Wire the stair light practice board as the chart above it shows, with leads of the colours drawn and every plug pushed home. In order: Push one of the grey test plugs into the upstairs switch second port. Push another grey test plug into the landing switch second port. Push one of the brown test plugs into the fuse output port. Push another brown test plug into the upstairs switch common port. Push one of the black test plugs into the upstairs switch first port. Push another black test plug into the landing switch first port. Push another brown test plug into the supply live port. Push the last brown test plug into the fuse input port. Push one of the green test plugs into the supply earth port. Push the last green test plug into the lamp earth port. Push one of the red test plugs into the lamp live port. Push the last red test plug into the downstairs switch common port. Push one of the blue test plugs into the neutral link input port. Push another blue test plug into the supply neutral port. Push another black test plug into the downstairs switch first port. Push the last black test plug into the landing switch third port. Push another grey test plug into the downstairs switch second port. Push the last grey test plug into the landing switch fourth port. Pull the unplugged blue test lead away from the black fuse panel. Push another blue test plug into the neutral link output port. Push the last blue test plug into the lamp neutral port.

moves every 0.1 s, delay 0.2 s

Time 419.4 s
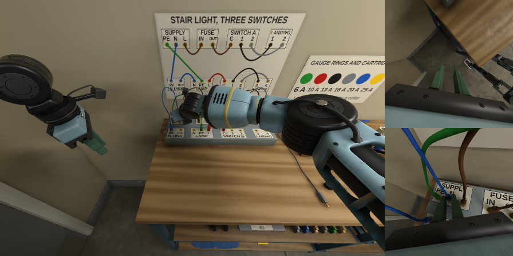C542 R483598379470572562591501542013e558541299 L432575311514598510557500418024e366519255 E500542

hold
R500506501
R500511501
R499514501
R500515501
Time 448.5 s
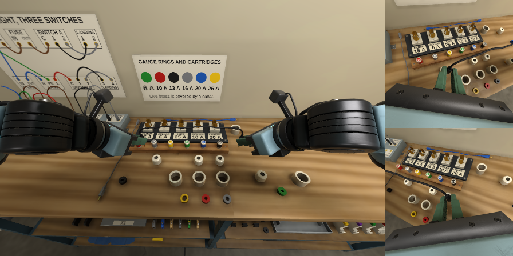C542 R536572318466575557586501550013e625526262 L460572317533574559587500450013e367522262 E500542

B501540500
B501540500
B501540501
B501539501
B501538501
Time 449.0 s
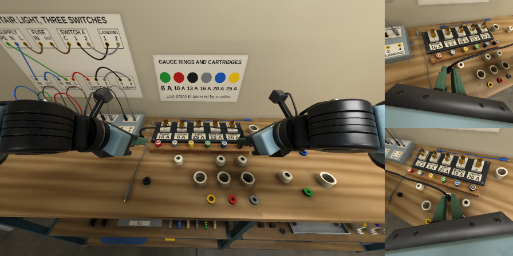C542 R536572318466575557586501550013e625526263 L460572317533574559587500450013e367522262 E500542

B501537500
B501536500
B501535501
B500533501
B500531501
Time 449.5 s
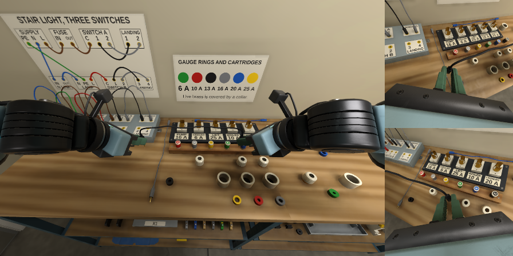C542 R536572318466575557586501550013e626526263 L460572317533574559587500450013e367522262 E500542

B501530500
B501528500
B501526500
B501523501
B501521501
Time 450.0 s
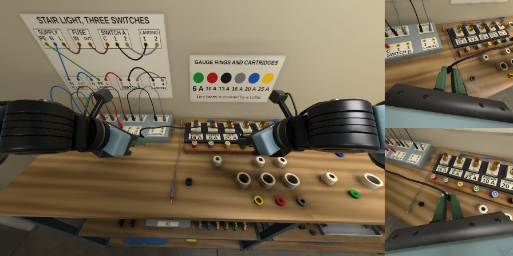C542 R536572317466575557586500550013e626526262 L460572317533574559587500450013e368522262 E500542

B500518500
B500516500
B500514500
B500511500
B500508500
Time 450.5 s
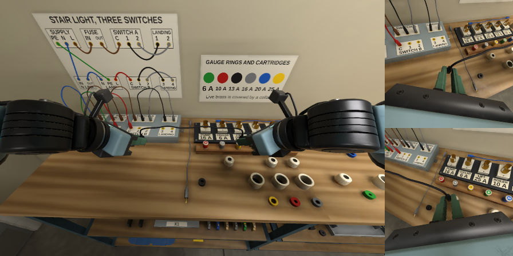C542 R536572318466575557586500550013e627526262 L460572317533574559587500450013e368522262 E500542

B500505500
hold
hold
R496501502 L498501504500499500500
R490501505 L494503510500498500500
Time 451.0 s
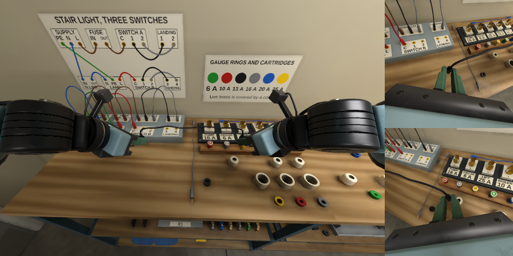C542 R536572318466575557586500550013e628526262 L460572317533574559587500450013e369522262 E500542

R482502508500499500500 L488507519500497500500
R476503511 L484509526500496500500
R470503514500499500500 L481511533500494499500
R465503517e468494529 L478512538500493499500e501506504
R462504518500499500500e465495529 L475514540500493500500e504504506
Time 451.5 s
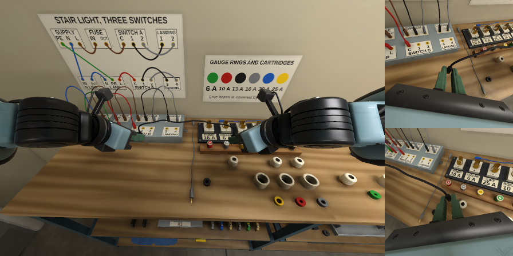C542 R527574322466575557586501551013e619524273 L455575326530574560589500455013e368525262 E500542

R460505519501498500500e462498528 L475514541500493500500
R459505519e462501526 L476514540500493500500
R459504519500499501500e462501523 L478514540501493500500
R460505518500499501500e462502520 L483516537501494500500
R460504519501498500500 L489515533500495500500
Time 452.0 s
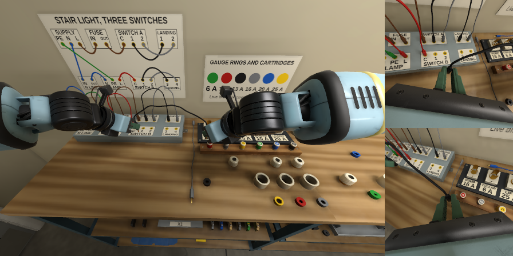C542 R506576332465575556585500553013e598523287 L442583348522574563594500467013e371528267 E500542

R461505518 L495517528500497500500
R463503517500499500500 L500515524
R468503514500499501500 L502514517
R474502512e473501506 L503510512
R481501509501499500500e480501504 L503507507
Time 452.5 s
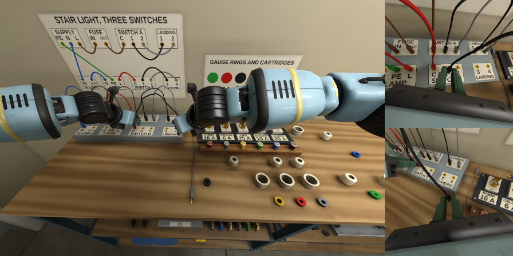C542 R485578341463575555583500555013e579526295 L439591364519574565596500472013e377532274 E500542

R487501506e487500502 L502504504
R494502502e495501501
hold
hold
hold
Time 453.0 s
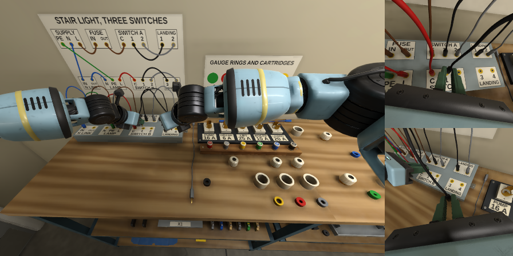C542 R478579345463575555583500556013e572526296 L439594367519574565596500472013e378533276 E500542

R500500500
hold
hold
L499502501
L499504501
L499505501
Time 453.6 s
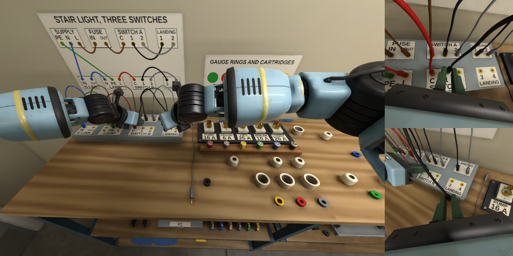C542 R478579345463574555583500556013e572526296 L439594367519574565596500473013e378533276 E500542

L499506501
L500506500
L500506500
L500505500
L500505500
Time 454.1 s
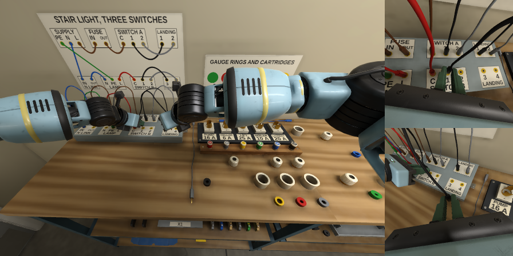C542 R478579345463574555583500556013e572526296 L439597367519574565596500472013e378534276 E500542

hold
hold
hold
L500508500e502501502
L500513500e502503502
L500516500e502504502
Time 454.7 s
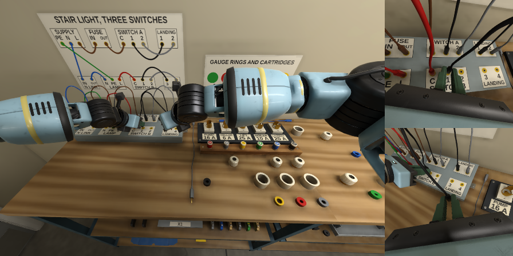C542 R478579345463574555583500556013e572526296 L439598367519573565596500473013e379535277 E500542

L500516500
L500518500
L500519500
L500517500
hold
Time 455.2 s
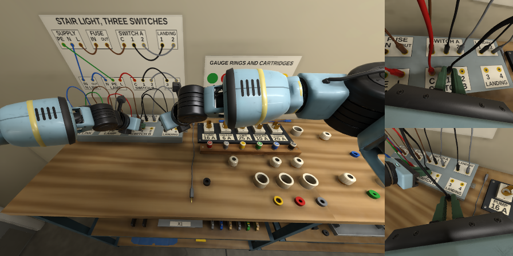C542 R478579345463574555583500556013e572526297 L439602368519572567596500473013e379537278 E500542

L500511500
L500507500
L500503500
L500500500
L500499500
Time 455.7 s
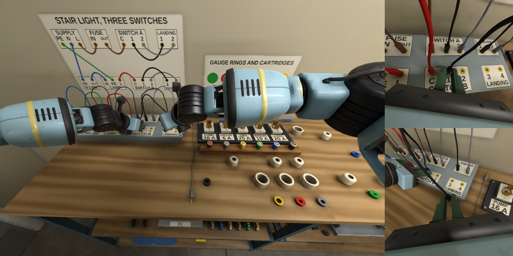C542 R478579345463574555583500556013e572526296 L439601367519573566596500472013e379536277 E500542

hold
hold
L500499500500499500510
L500499500500499500507
hold
hold
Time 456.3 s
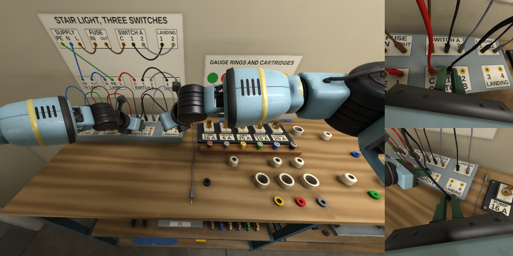C542 R478579345463574555583500556013e572526296 L439601367518573565596500473022e379536277 E500542

L500499498
L499497496
L498492493
L497486489
R499501503 L495480484500501500504
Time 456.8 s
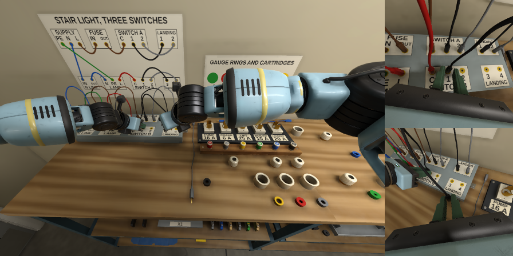C542 R478579345463574555583500556013e572526296 L439600366518574565596500473020e378535276 E500542

R498503507 L494475479499501500500
R495507514 L492473476498503501500e485485481
R493511521 L491475473496505503500e486485479
R491514527 L490481471494508504500e486487478
R488517530 L489487470492511505500
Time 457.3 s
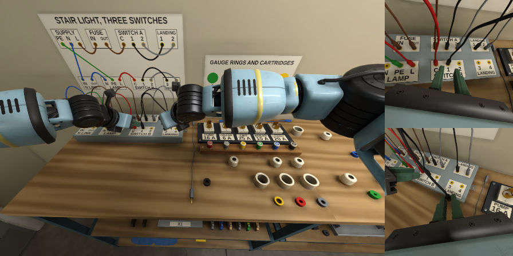C542 R476581349463575555583500556013e569529297 L435588356519575563595501470024e370529266 E500542

R488520529 L487491469491512506500
R488518525 L487491469491513507500
R489516519 L487493469490514507500
R491513513 L487493468489514507500
R494509509 L486493468490514507500
